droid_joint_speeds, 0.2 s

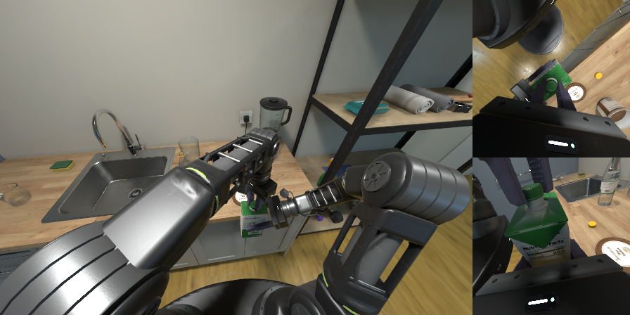R joints -8 15 -37 135 54 69 -155, 354 -105 95, 6 90 -43, 100 -6 1, 59. L joints -86 34 -45 94 9 75 164, 351 -119 212, 0 0 -100, 83 55 0, 26. Torso joints 592. Camera 55 -14 698, 74 -11 -66, -14 -99 0

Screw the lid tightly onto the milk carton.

[0.00, 0.00, 0.00, 0.00, 0.00, 0.00, 0.00, 0.55, 0.02, 0.04, 0.02, -0.05, 0.02, 0.02, 0.01, 1.00, 0.000]
